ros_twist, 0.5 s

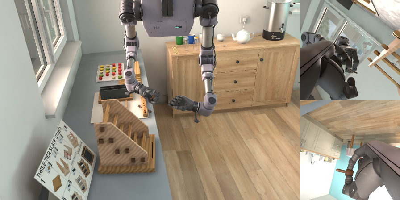R 245 -80 283, 70 53 48, 9 59 -80, 3, tips 17 32 108, 22 57 109, 5 43 68, -11 41 60, -27 39 54. L 247 7 219, 61 -72 33, 76 64 0, 11, tips 15 -28 108, 22 -65 110, 5 -43 74, -11 -40 66, -27 -38 59. Base. Camera 1667 39 1083, -86 -9 -50, -7 100 -6

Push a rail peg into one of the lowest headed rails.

right_twist: {linear: {x: 0.031, y: -0.036, z: -0.040}, angular: {x: 0.48, y: 0.49, z: -0.24}}
right_gripper: {position: 0.000}
right_thumb: {thumb_x: 0.000, thumb_y: 0.000, thumb_z: 0.000}
right_index: {index_x: 0.000, index_y: 0.000, index_z: 0.000}
right_middle: {middle_x: 0.000, middle_y: 0.000, middle_z: 0.000}
right_ring: {ring_x: 0.000, ring_y: 0.000, ring_z: 0.000}
right_little: {little_x: 0.000, little_y: 0.000, little_z: 0.000}
left_twist: {linear: {x: 0.000, y: 0.000, z: 0.000}, angular: {x: 0.00, y: 0.00, z: 0.00}}
left_gripper: {position: 0.011}
left_thumb: {thumb_x: 0.000, thumb_y: 0.000, thumb_z: 0.000}
left_index: {index_x: 0.000, index_y: 0.000, index_z: 0.000}
left_middle: {middle_x: 0.000, middle_y: 0.000, middle_z: 0.000}
left_ring: {ring_x: 0.000, ring_y: 0.000, ring_z: 0.000}
left_little: {little_x: 0.000, little_y: 0.000, little_z: 0.000}
cmd_vel: {linear: {x: 0.000, y: 0.000}, angular: {z: 0.000}}
